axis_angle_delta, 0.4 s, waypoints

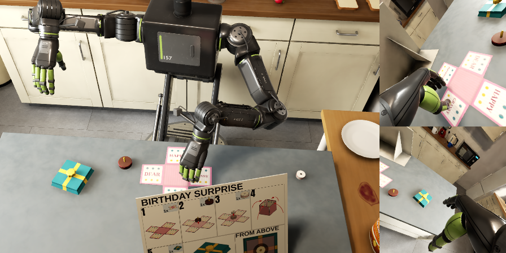R 398 -355 1120, 0 0 -100, 100 0 0, 96, tips 15 -12 123, 21 106 124, 4 106 125, -13 107 122, -28 104 102. L 526 119 903, -11 6 -99, -93 34 12, 36, tips 15 -23 124, 21 -73 126, 4 -74 125, -13 -76 122, -27 -79 109. Base. Camera 1290 237 2030, -64 -10 -76, -17 99 1

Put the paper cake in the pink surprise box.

right position: 0.0 0.0 0.0
left position: 1.1 3.5 -0.3; rotation: 0.48 0.64 0.60 4.6; gripper: 1.6; thumb: 0.0 -0.9 0.0; index: 0.0 1.3 0.0; middle: 0.0 1.2 0.0; ring: 0.0 1.3 0.0; little: 0.0 1.4 0.0
base: 0.0 0.0 0.0
